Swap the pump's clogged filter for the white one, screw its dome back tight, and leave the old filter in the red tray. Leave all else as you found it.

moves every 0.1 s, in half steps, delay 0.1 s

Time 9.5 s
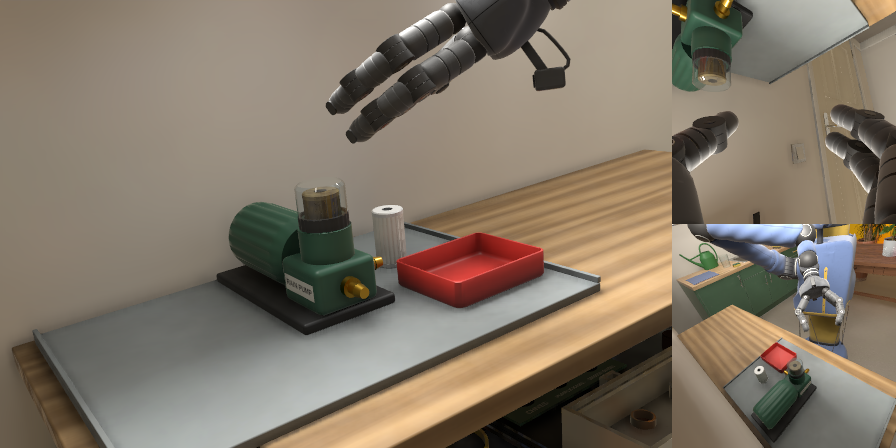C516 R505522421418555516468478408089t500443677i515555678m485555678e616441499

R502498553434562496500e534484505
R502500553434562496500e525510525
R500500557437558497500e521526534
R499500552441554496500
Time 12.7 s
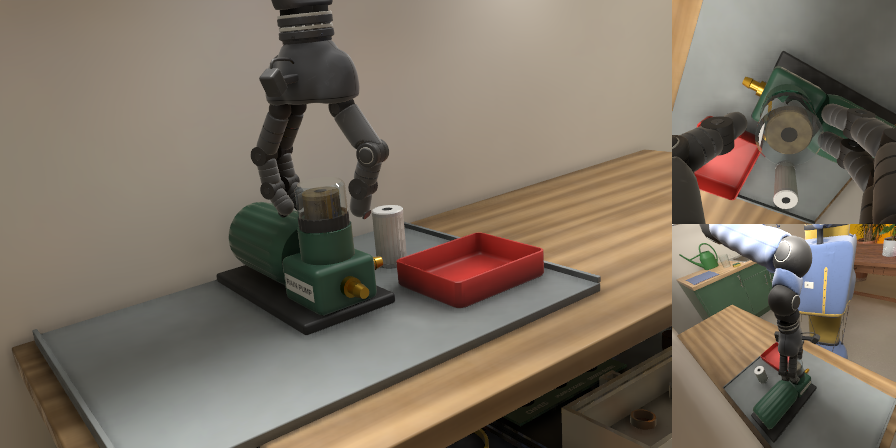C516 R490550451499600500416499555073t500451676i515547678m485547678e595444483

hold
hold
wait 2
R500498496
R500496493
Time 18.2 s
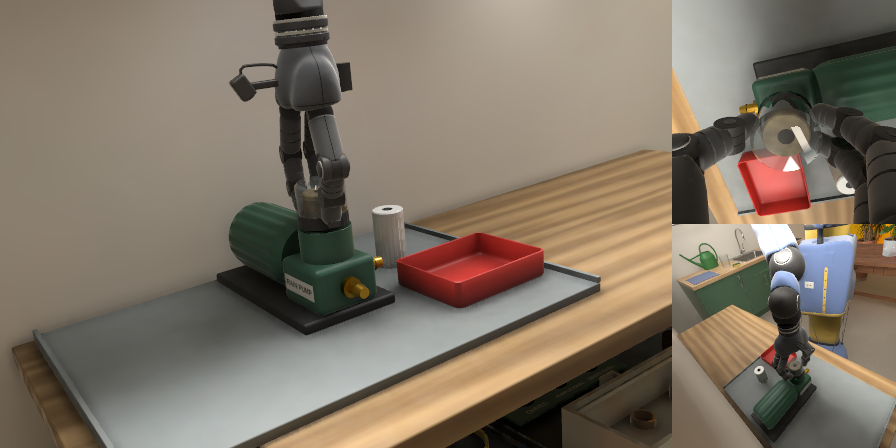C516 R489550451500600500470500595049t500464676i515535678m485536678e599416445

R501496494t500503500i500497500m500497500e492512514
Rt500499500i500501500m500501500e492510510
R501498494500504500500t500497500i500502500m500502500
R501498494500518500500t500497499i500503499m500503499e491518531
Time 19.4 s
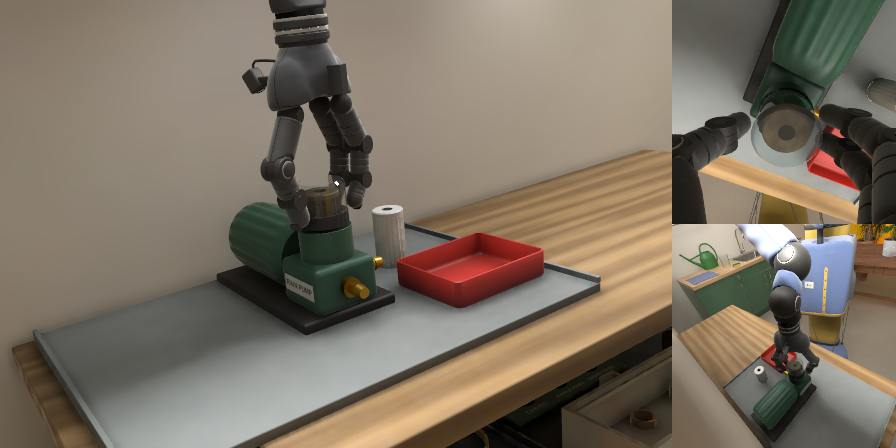C516 R489550451500600500565500576066t500455676i515544678m485544678e598426464

R501498497500604500500
R501498497500600500500e487534532
R501498497500600500500
R500498496500602500500
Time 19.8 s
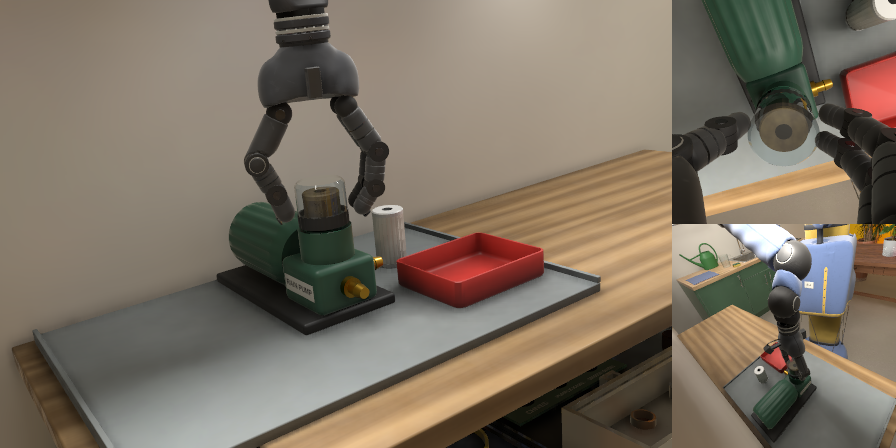C516 R489550451500600499600500508066t500455676i515544678m485544678e597433473

R501498497502602499500
R501498497501600497500e485534521
R501498497500600500500
R501498497500602500500
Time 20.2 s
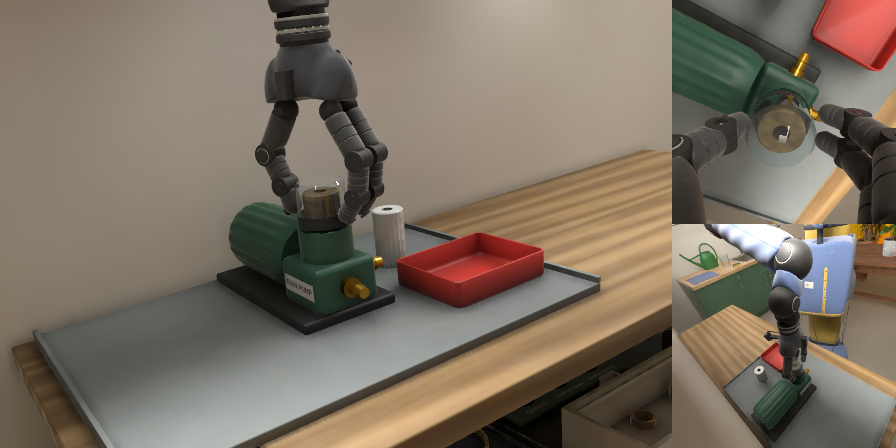C516 R489550451500600500577500436066t500455676i515544678m485544678e595441480

R501498497500600500500e487532520
R501498497500598500500
R501498497500596500500
R501498497499596498500e487530513
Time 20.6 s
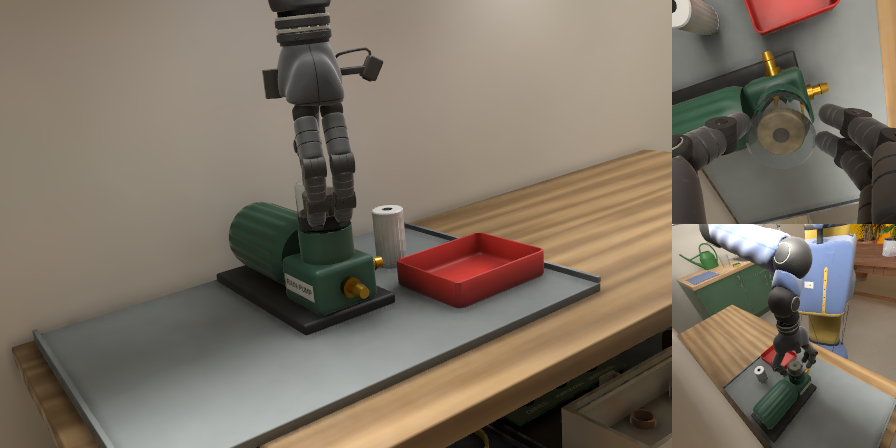C516 R489550451499600500510500401066t500455676i515544678m485544678e593447485

R501498497499598498500
R501498494502596499500
R501498497502594499500e487526510
R501498497500590500500e494504499
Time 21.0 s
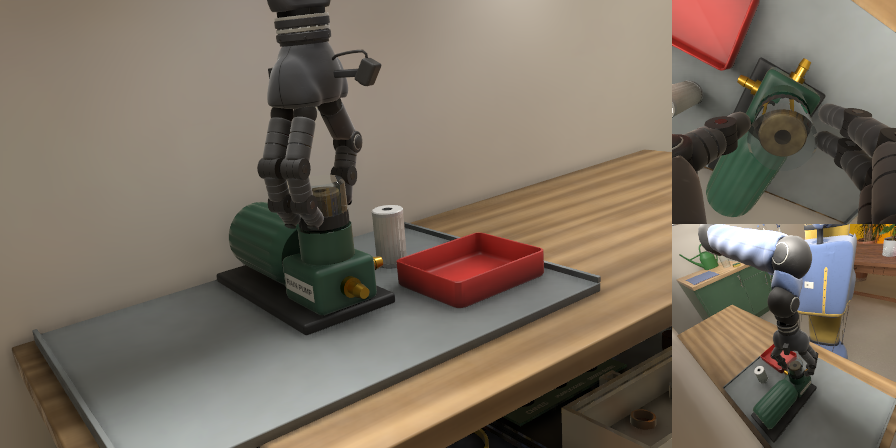C516 R489550451500600500441500420066t500455676i515544678m485544678e591453489

R501496497500586500500e500494496
R501496497500586500500
R501498497500586500500e495512503
R500500500500584500500e496508500
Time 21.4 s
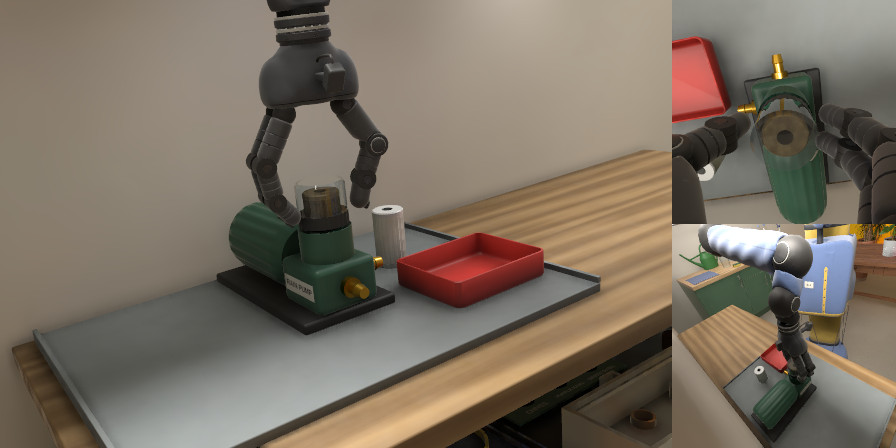C516 R489550451500600500403500475066t500455676i515544678m485544678e591454489

R501496497500584500500e496504500
R501496497500582500500e499494494
R501498497500552500500
R501498494501518502500
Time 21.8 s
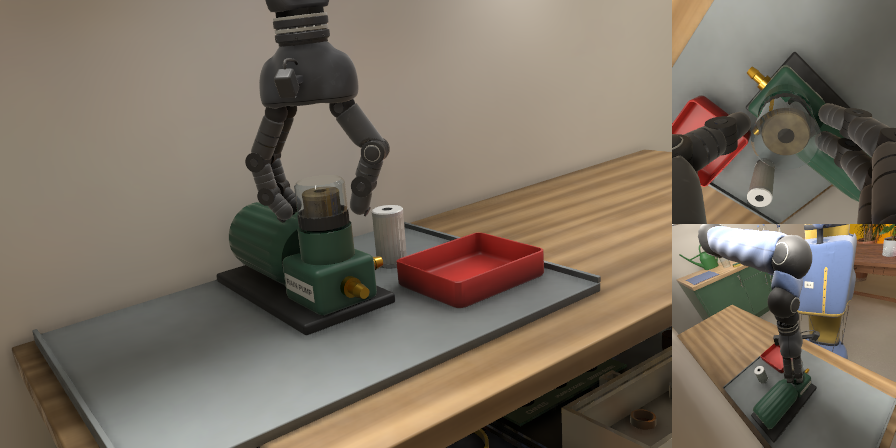C516 R489550452500600500407500538066t500455676i515544678m485544678e591454488

hold
R501498497
Rt500503500i500497500m500497500
Rt500505500i500495500m500495500e497494492
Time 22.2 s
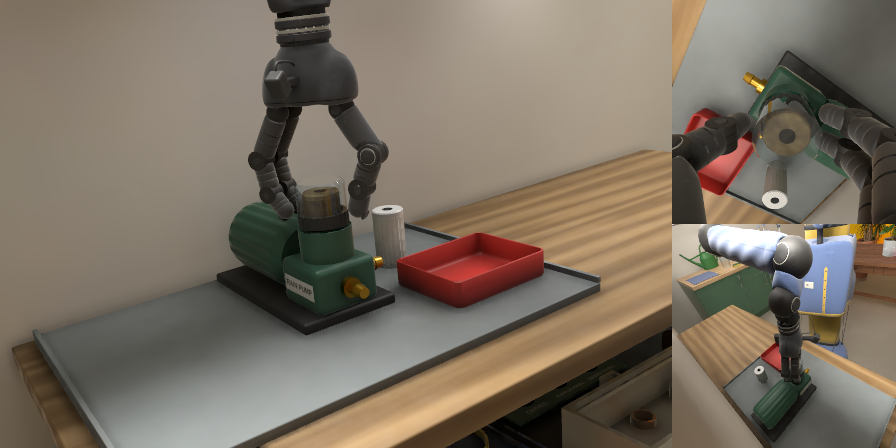C516 R489550451500600500411500545066t500455676i515544678m485544678e591454489

R499500498i500495500m500495500
Rt500505500i500495500m500495500e497494492
R502500499499500498500t500505500i500495500m500495500
Rt500505500i500495500m500495500
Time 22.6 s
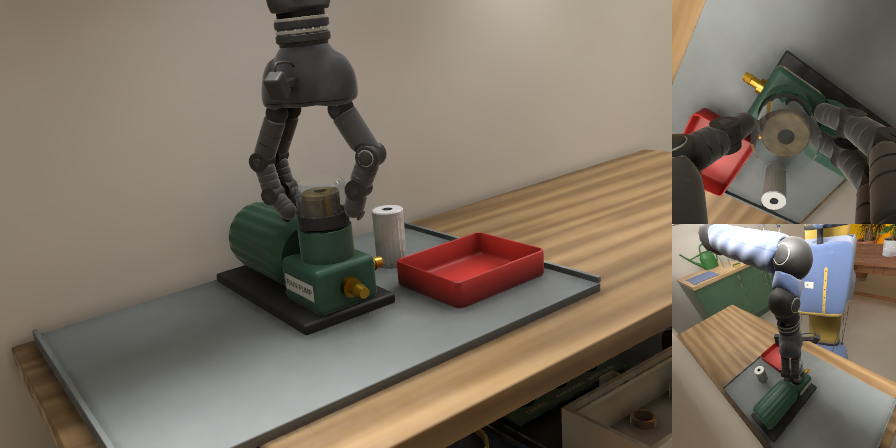C516 R489551451500600500411500545056t500460676i515539678m485539678e592452487

R501498497500498500500i500497499m500497499
R501498497500486500500t500515496i500488497m500487497e499490491
R501498497500470500500t500527491i500479494m500479494e497492492
R501496494501442502500t500532488i500475493m500475493
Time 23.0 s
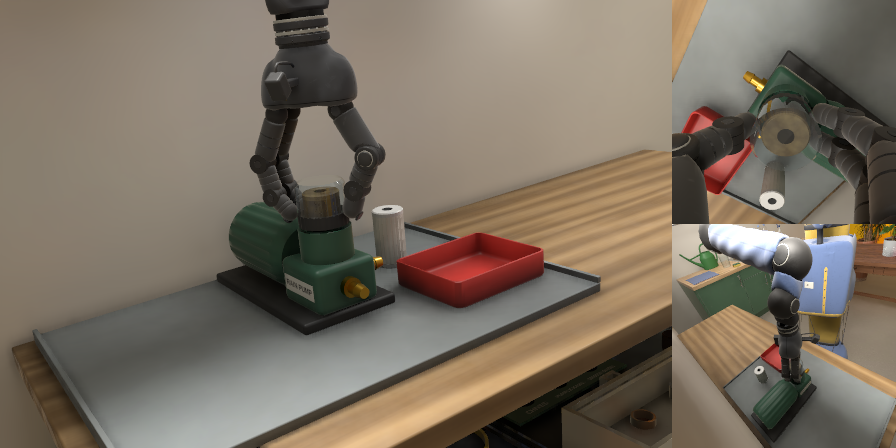C516 R489551452500600500409501541051t500463677i515536678m485537678e592450486

R500496496501416502500t500531489
R500496496500404500500t500532489i500475493m500474493
R500496496502402499500e501474476
R500496496500402500500
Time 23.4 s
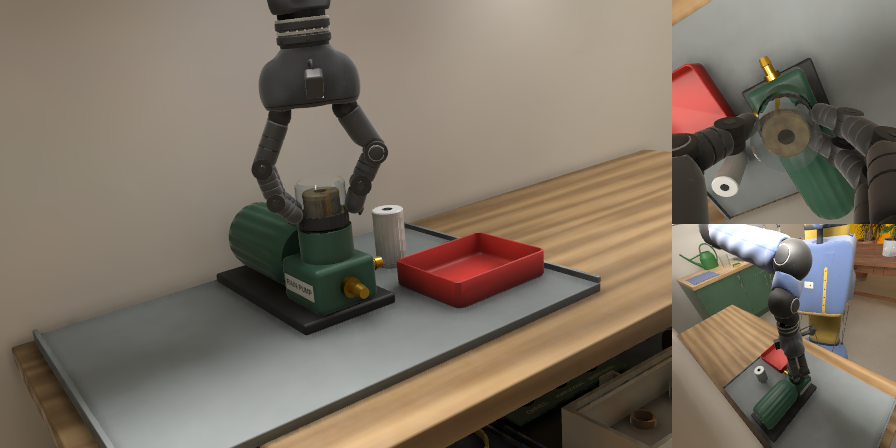C516 R489551452500600500401500485049t500464676i515535677m485536678e593447484

R499496494500400500500e505472474
R500496493500396500500
R500496493500396500500e504470469
R500496493500396500500
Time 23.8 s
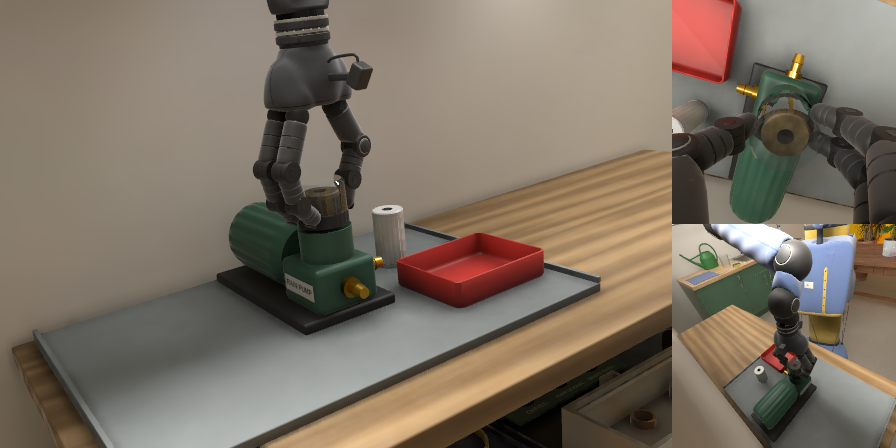C516 R489551452500600500439500421049t500464676i515535677m485535678e595440479

R500496493500396500500
R500496493500398500500e503470467
R502496492500398500500
R502496492500396500500e505472462
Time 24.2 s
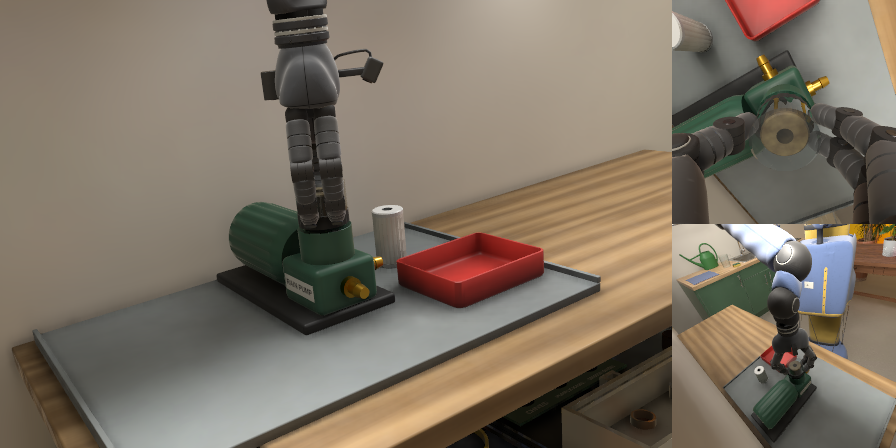C516 R489550452500600500512500401049t500463676i515534677m485535678e596433471

R502496492500394500500
R502498492500392500500e503472458
R502498492500392500500
R502498492499392498500
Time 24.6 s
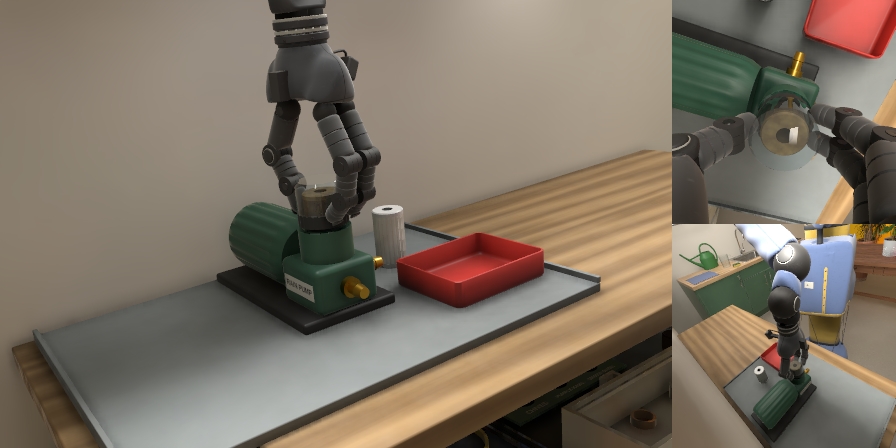C516 R489550452500600500580500440049t500463676i515534677m485535678e598425462

R502498492499392498500e498478452
R502498492500392500500
R502498492500392500500
R503498493499394498500
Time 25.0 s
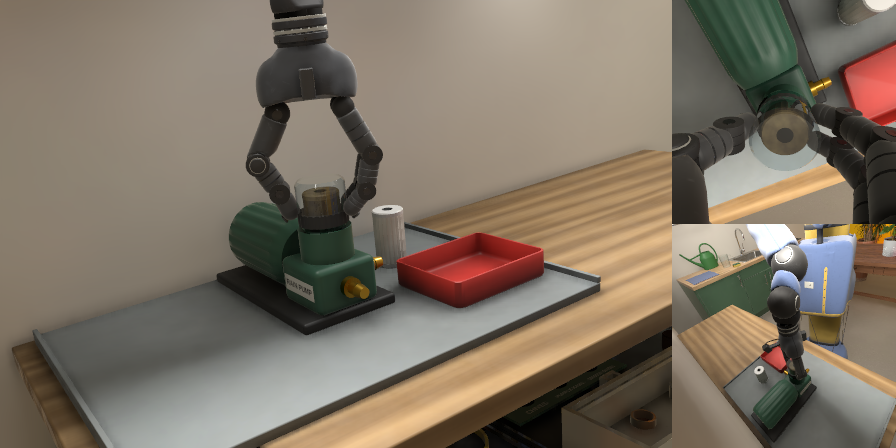C516 R489550452500600500598500517049t500463676i515534678m485535678e599419452

R503498493499398498500e493492466
R503498493500404500500e493500485
R503498493500406500500e494504499
R503498493500404500500e492506503
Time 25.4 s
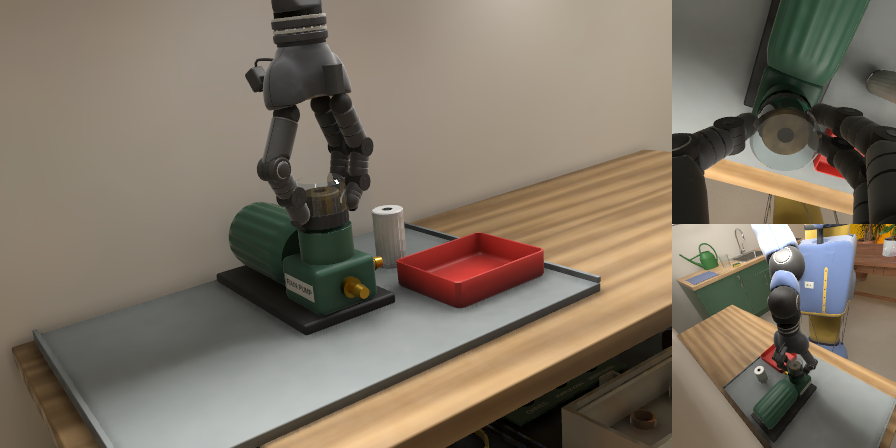C516 R489550451500600500559500581049t500464676i515535678m485535678e599417445

R503498493502406499500e492506503
R501498494502406499500e492506503
R501498494499418498500e492506503
R502498496499454498500
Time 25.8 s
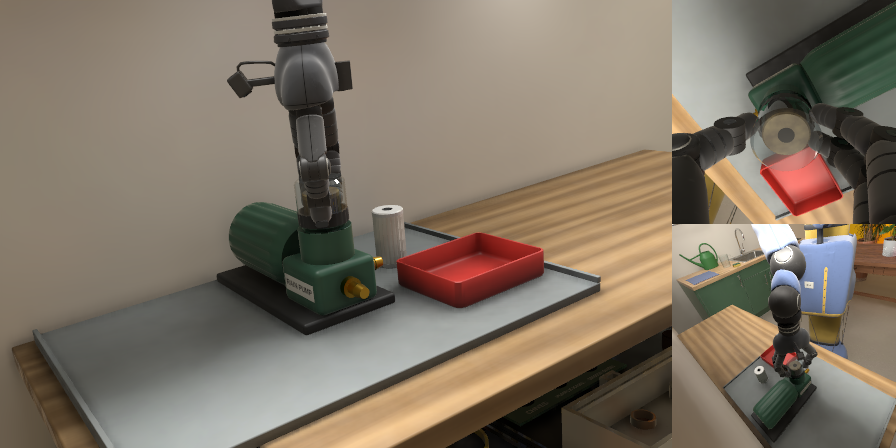C516 R489550451500600500491500600049t500464676i515535678m485536678e599416444

hold
hold
R501498494500500500500t500529490i500478494m500477494e496510512
R501496494t500513497i500490498m500489498e495510519
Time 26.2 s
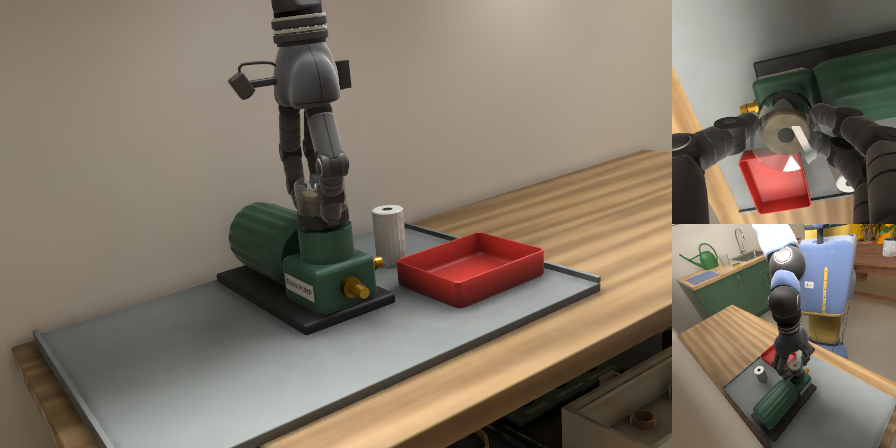C516 R489550451500600500471500596049t500464676i515535678m485536678e599416444

Rt500499500i500500501m500500501e494508513
R501498494500504500500t500498500i500501500m500501500
R501498494500518500500t500497500i500502500m500502500e494518532
R501498497500538500500t500497500i500503499m500503499e494530558
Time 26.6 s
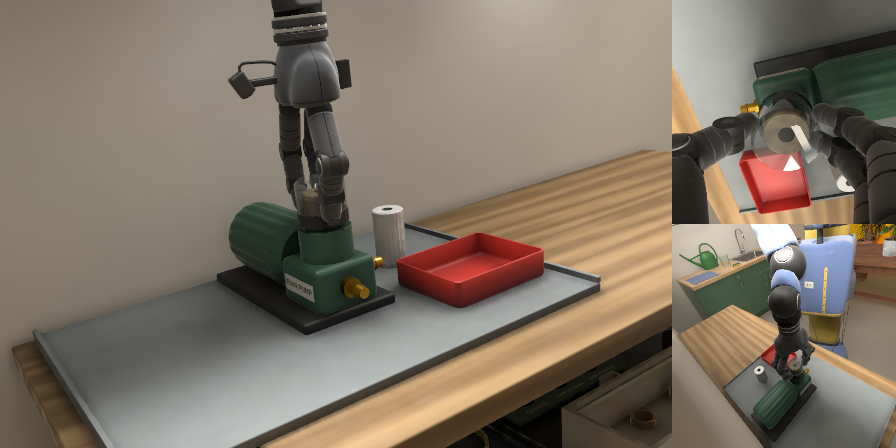C516 R489550451500600500471500596053t500462676i515538679m485538679e599417446

R502498499500568500500t500494500i500505499m500504499
R501498497500594500500i500505499m500504499
R500496496500606500500t500496500i500503500m500503500
R500498496500606500500m500501500
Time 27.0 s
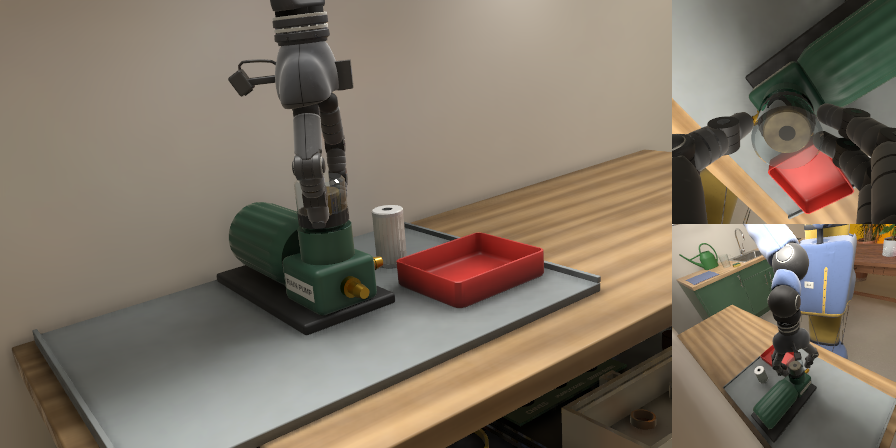C516 R489550451500600500519500598063t500457676i515543678m485543678e599422458

R501498497500596500500
R501498497502588499500e488526526
R501498497502588499500e488524519
R501498497500596500500
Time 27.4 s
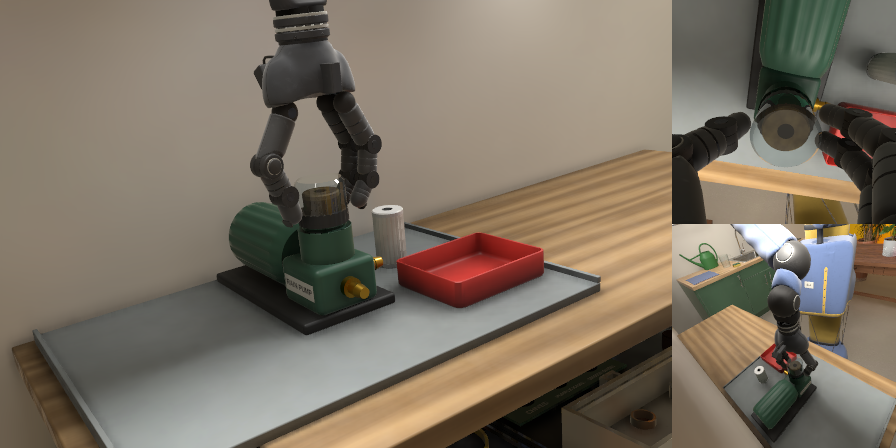C516 R489550451500600499581501559066t500455676i515544678m485544678e598428467

R501498497500602500500
R500498500500602500500e486534530
R500498496500602500500
R501498494502602499500
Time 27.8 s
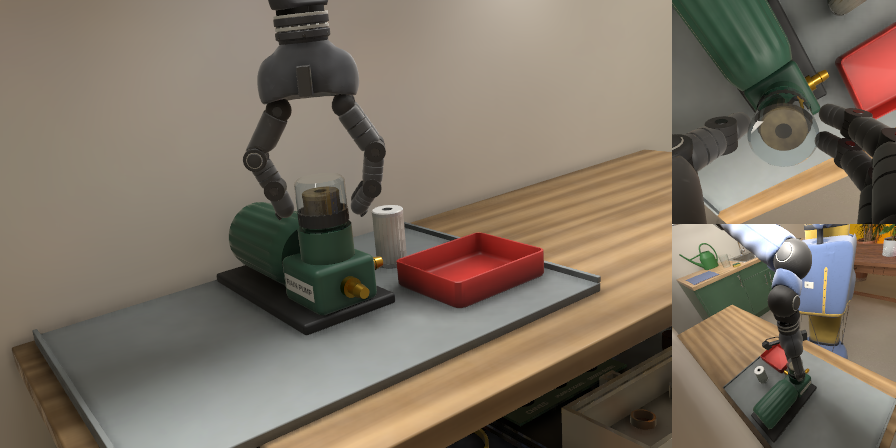C516 R489550451499600499599501487066t500455676i515544678m485544678e597435475

R502498496501602497500
R499498498500600500500e486534523
R499498498500600500500
R501498497500598500500
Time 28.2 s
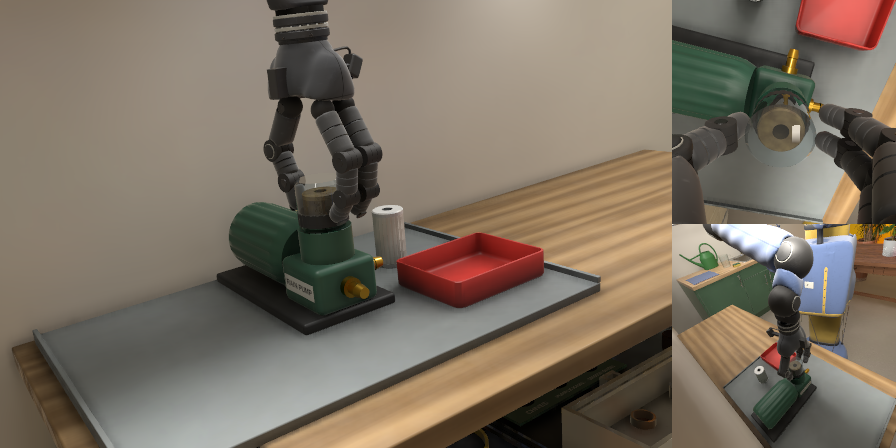C516 R489550451500600500561500421066t500455676i515544678m485544678e595442481

R501498497500598500500e485532518
R501498497500598500500
R501498494500596500500
R501498497500596500500e486528511
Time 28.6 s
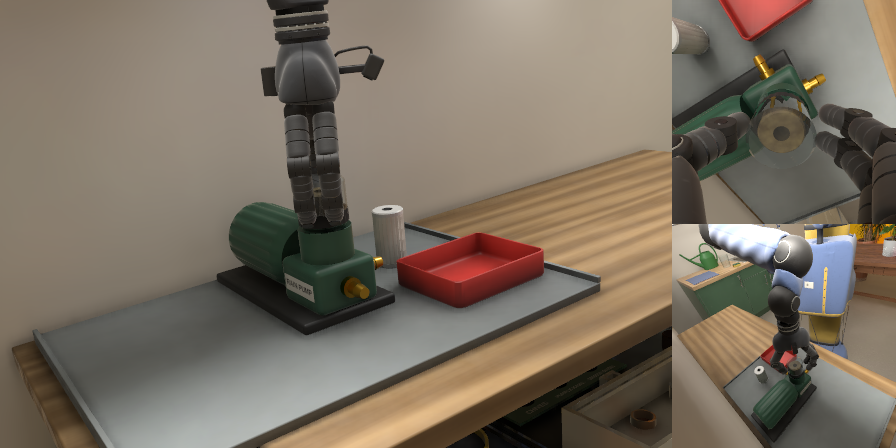C516 R489550451499600500490500401066t500455676i515544678m485544678e593449486

R501498497499596498500
R501498497500594500500
R501500497502588499500e495502496
R501498497500586500500e498490489
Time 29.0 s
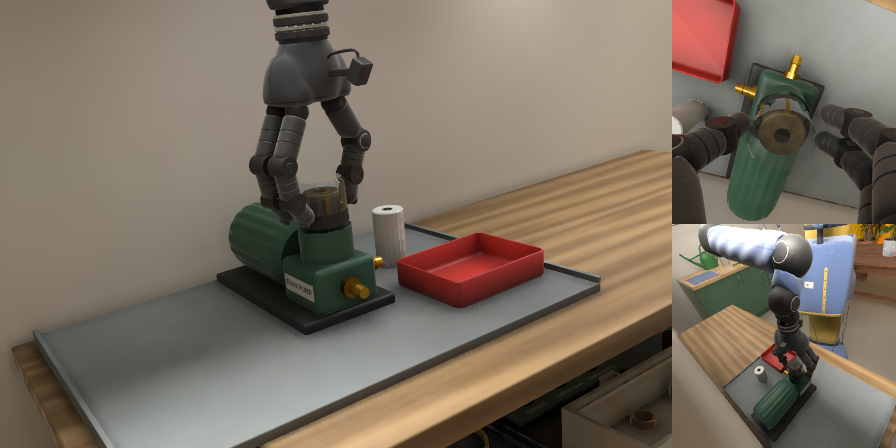C516 R489550451500600500426500433066t500455676i515544678m485544678e591455489

R501494494500584500500
R501498497500584500500e493514504
R500500500500584500500e495510503
R501498497500586500500e496504500
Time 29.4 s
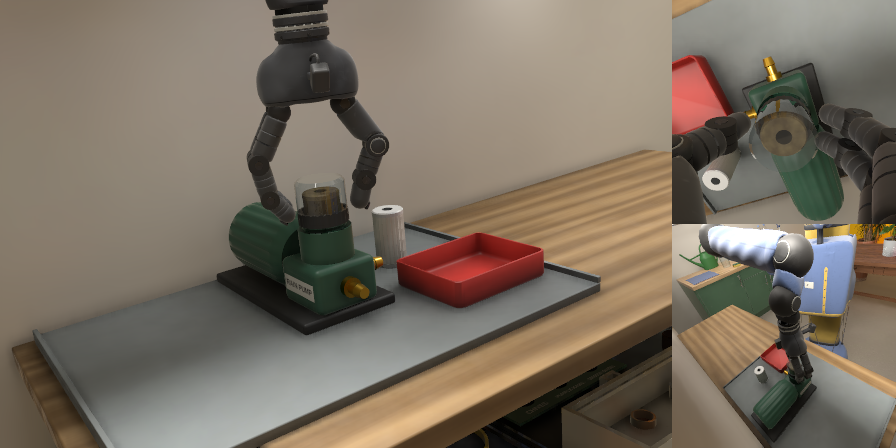C516 R489550451500600500400500500066t500455676i515544678m485544678e591454488

R501498497500580500500e499494494
R501496497500548500500
hold
hold
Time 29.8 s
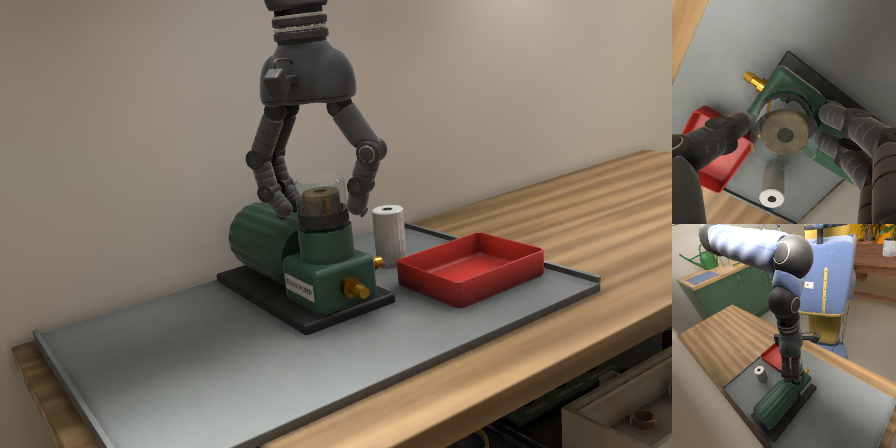C516 R489550451500600500410500545066t500455676i515544678m485544678e591453488

R501498497500500500500
hold
Rt500504500i500496500m500496500
R501500497t500505500i500495500m500495500e500494496
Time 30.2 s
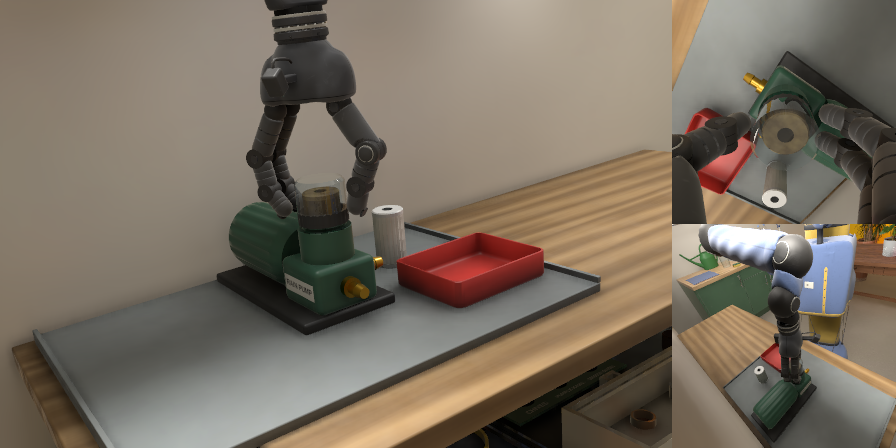C516 R489550451500600500411500545065t500455676i515544678m485544678e591453488

Rm500495500e502488492
Rt500505500i500495500m500495500
R501498497t500505500i500495500m500495500
Rt500505500i500495500m500499500
